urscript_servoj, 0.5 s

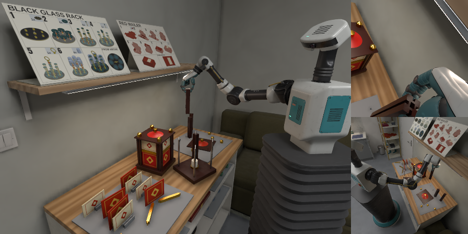R joints 53 57 82 54 -101 -7, 481 -579 443, 0 -1 -100, 100 -2 0, 22, tips 16 29 124, 23 66 125, 7 66 125, -10 42 56, -22 42 51. Torso joints 443. Base. Camera 650 785 724, -6 -94 -33, -100 6 0
servoj([0.9328, 0.9954, 1.4244, 0.9377, -1.7679, -0.1240])
rq_move(196)
set_thumb([0.016, 0.029, 0.124])
set_index([0.023, 0.066, 0.125])
set_middle([0.007, 0.066, 0.125])
set_ring([-0.010, 0.042, 0.056])
set_little([-0.022, 0.042, 0.051])
set_torso([0.443])
set_base([0.000, 0.000, 0.0000])

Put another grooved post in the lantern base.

servoj([0.9226, 1.0081, 1.4418, 0.9542, -1.7667, -0.1113])
rq_move(236)
set_thumb([0.017, 0.052, 0.116])
set_index([0.022, 0.053, 0.121])
set_middle([0.006, 0.055, 0.121])
set_little([-0.021, 0.041, 0.052])
set_base([-0.058, 0.021, 0.1541])
